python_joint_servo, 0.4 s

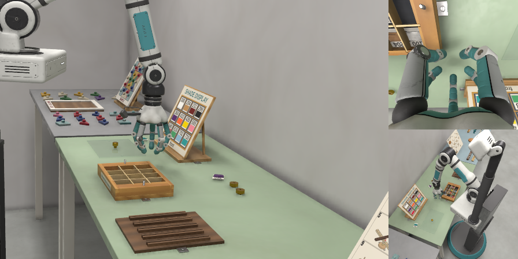R joints -9 45 119 -1 16 -43, 482 68 934, 0 -1 -100, 59 81 -1, 53, tips 0 -35 147, 32 -10 146, 20 28 147, -20 28 147, -33 -11 147. Torso joints 878. Base. Camera 558 -1706 1394, 4 98 -21, 100 -3 6
arm.servo_j([-0.161, 0.792, 2.073, -0.022, 0.278, -0.754])
arm.gripper.move(0.053)
arm.move_thumb(0.000, -0.035, 0.147)
arm.move_index(0.032, -0.010, 0.146)
arm.move_middle(0.020, 0.028, 0.147)
arm.move_ring(-0.020, 0.028, 0.147)
arm.move_little(-0.033, -0.011, 0.147)
torso.move(0.878)
base.move(0.000, 0.000, 0.000)

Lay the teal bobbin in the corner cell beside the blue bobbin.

arm.servo_j([-0.436, 0.812, 2.020, -0.004, 0.304, -0.915])
arm.gripper.move(0.052)
arm.move_thumb(0.000, -0.034, 0.147)
arm.move_middle(0.019, 0.027, 0.146)
arm.move_ring(-0.019, 0.027, 0.146)
